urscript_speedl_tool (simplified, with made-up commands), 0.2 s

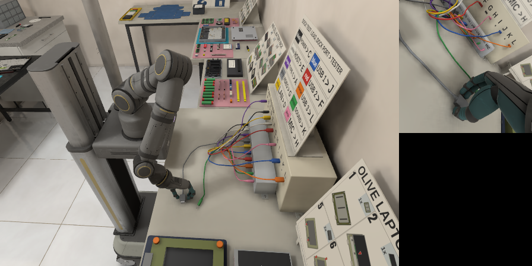R -101 764 501, 0 100 -5, 100 0 4, 27, tips 12 19 104, 20 59 105, 5 59 105. Base. Camera 776, -4 67 74, 100 5 0

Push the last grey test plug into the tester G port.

speedl(in_tool([0.000, 0.000, 0.000, 0.00, 0.00, 0.00]), a=5)
rq_move(226)
set_thumb([-0.001, 0.018, 0.000])
set_index([0.000, -0.017, -0.001])
set_middle([0.000, -0.020, 0.000])
set_base([0.000, 0.000, 0.00])
